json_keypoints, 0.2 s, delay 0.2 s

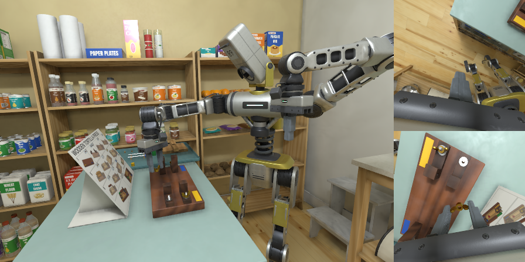R 507 -254 146, -2 4 -100, 100 -4 -2, 37. L 380 200 287, 0 0 -100, -48 -88 0, 0. Base. Camera 1028 321 439, -80 -57 -20, -57 82 -4
{"right": {"points": [508.8, -258.6, 265.6, 478.4, -252.6, 146.3, 534.8, -254.9, 145.1]}, "left": {"points": [379.8, 199.7, 407.3, 375.1, 191.3, 287.2, 384.7, 208.9, 287.3]}, "base": [0.0, 0.0, 0.000]}

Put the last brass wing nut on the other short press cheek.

{"right": {"points": [537.1, -173.3, 247.0, 514.0, -174.0, 127.0, 560.4, -170.9, 127.1]}, "left": {"points": [379.6, 199.9, 407.4, 374.9, 191.4, 287.3, 384.5, 208.9, 287.4]}}
